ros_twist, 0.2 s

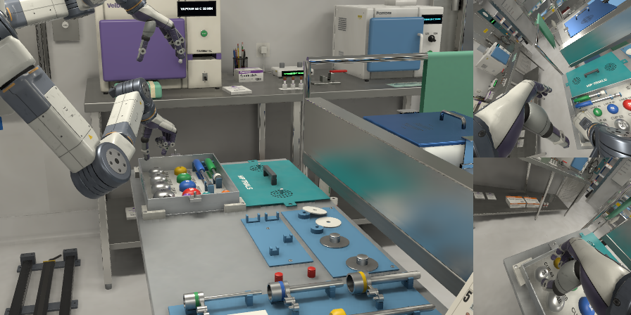R 497 47 71, -6 15 -99, 94 34 -1, 29, tips 15 16 124, 15 77 125, 6 44 74, -10 40 66, -21 39 60. L 520 31 343, 0 0 -100, -100 0 0, 96, tips 15 12 123, 21 -106 124, 4 -106 125, -13 -107 122, -28 -104 102. Base. Camera -30 -1433 526, 45 85 -29, 88 -47 -1

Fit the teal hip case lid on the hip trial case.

right_twist: {linear: {x: 0.036, y: -0.030, z: 0.038}, angular: {x: 0.00, y: 0.00, z: -0.04}}
right_gripper: {position: 0.029}
right_thumb: {thumb_x: 0.000, thumb_y: 0.000, thumb_z: 0.000}
right_index: {index_x: 0.000, index_y: 0.000, index_z: 0.000}
right_middle: {middle_x: 0.000, middle_y: 0.000, middle_z: 0.000}
right_ring: {ring_x: 0.000, ring_y: 0.000, ring_z: 0.000}
right_little: {little_x: 0.000, little_y: 0.000, little_z: 0.000}
left_twist: {linear: {x: 0.000, y: 0.000, z: 0.000}, angular: {x: 0.00, y: 0.00, z: 0.00}}
left_gripper: {position: 0.096}
left_thumb: {thumb_x: 0.000, thumb_y: 0.000, thumb_z: 0.000}
left_index: {index_x: 0.000, index_y: 0.000, index_z: 0.000}
left_middle: {middle_x: 0.000, middle_y: 0.000, middle_z: 0.000}
left_ring: {ring_x: 0.000, ring_y: 0.000, ring_z: 0.000}
left_little: {little_x: 0.000, little_y: 0.000, little_z: 0.000}
cmd_vel: {linear: {x: 0.000, y: 0.000}, angular: {z: 0.00}}
